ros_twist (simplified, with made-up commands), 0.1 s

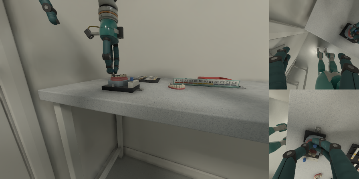R 524 38 70, 0 0 -100, 99 -15 0, 0, tips 0 -10 145, 12 2 145, -12 8 147. L 452 230 192, 0 0 -100, 0 -100 0, 126, tips 0 75 145, 12 -74 147, -12 -74 147. Base. Camera 186 -10 78, 96 -10 -24, -11 -99 0

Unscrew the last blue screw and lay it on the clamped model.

right_twist: {linear: {x: -0.008, y: -0.001, z: -0.001}, angular: {x: 0.02, y: -0.05, z: 2.14}}
right_gripper: {position: 0.000}
right_thumb: {thumb_x: 0.000, thumb_y: 0.000, thumb_z: 0.000}
right_index: {index_x: 0.000, index_y: 0.000, index_z: 0.000}
right_middle: {middle_x: 0.000, middle_y: 0.000, middle_z: 0.000}
left_twist: {linear: {x: 0.000, y: 0.000, z: 0.000}, angular: {x: 0.00, y: 0.00, z: 0.00}}
left_gripper: {position: 0.126}
left_thumb: {thumb_x: 0.000, thumb_y: 0.000, thumb_z: 0.000}
left_index: {index_x: 0.000, index_y: 0.000, index_z: 0.000}
left_middle: {middle_x: 0.000, middle_y: 0.000, middle_z: 0.000}
cmd_vel: {linear: {x: 0.000, y: 0.000}, angular: {z: 0.00}}
